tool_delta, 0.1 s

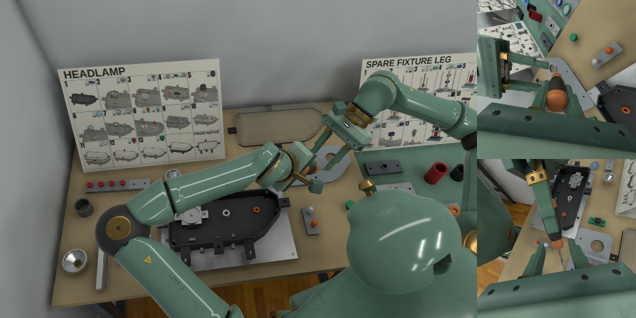R 236 720 510, -51 77 -38, -60 -1 80, 44. L 195 718 479, 56 70 44, -56 72 -42, 29. Base. Camera 902, 3 82 57, 100 -4 0

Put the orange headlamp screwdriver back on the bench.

R500501520500500500500 L500500500500500500471
